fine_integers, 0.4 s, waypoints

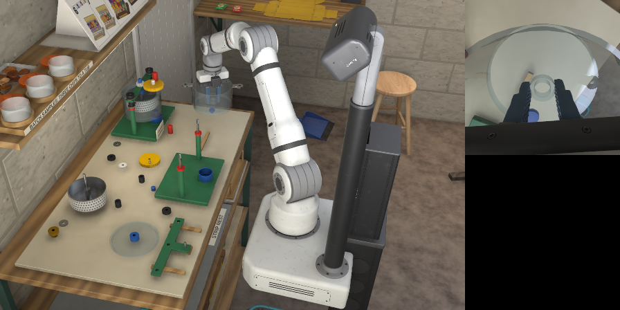R 454 -470 145, 1 -1 -100, -81 -59 0, 29. Base. Camera -58 1166 1166, 20 -77 -60, -96 -26 1
45440,-47008,14460,27966,-14132,166,2923,0,0,0

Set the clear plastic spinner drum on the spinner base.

44556,-34961,22896,30650,-6691,148,1936,-1,0,-3
